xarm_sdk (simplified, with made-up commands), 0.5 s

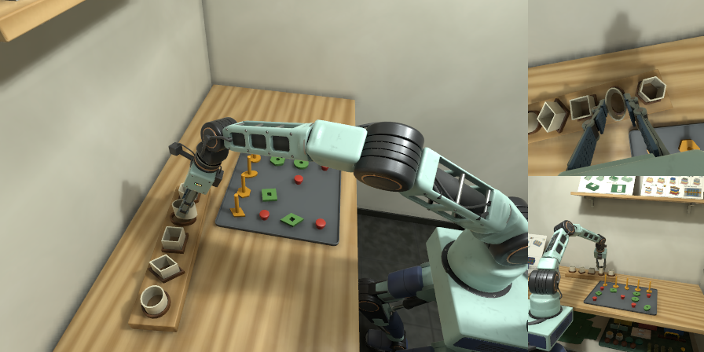R 771 -44 926, 44 6 -90, 12 -99 0, 37. Base. Camera 454 461 1606, 13 -69 -71, -98 -20 1
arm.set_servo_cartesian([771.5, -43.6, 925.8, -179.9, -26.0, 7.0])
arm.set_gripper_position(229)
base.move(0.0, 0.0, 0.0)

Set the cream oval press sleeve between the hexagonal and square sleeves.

arm.set_servo_cartesian([784.9, -42.9, 907.4, -180.0, -26.4, 7.0])
arm.set_gripper_position(173)
base.move(0.0, -0.1, 0.0)
